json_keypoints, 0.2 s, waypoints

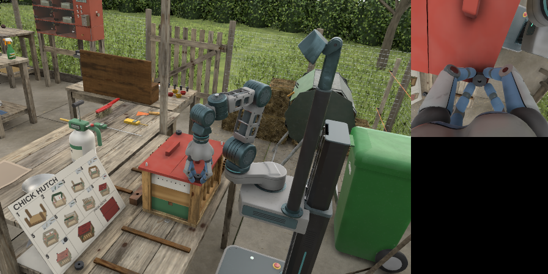R 323 277 259, 0 0 -100, -87 49 0, 34, tips 0 -24 159, 24 0 158, 0 29 158, -27 0 159. Base. Camera 6 1245 950, 26 -85 -45, -94 -33 8
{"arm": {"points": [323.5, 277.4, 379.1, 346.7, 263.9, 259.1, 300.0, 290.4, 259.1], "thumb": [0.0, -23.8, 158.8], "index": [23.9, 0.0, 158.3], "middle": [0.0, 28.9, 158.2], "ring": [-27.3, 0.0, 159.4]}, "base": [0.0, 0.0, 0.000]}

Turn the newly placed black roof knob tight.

{"arm": {"points": [324.0, 276.8, 377.9, 337.6, 268.4, 257.9, 309.9, 284.3, 257.9], "thumb": [0.0, -21.6, 155.0], "index": [18.5, 0.0, 153.1], "middle": [0.0, 17.8, 153.1], "ring": [-17.2, 0.0, 153.3]}}
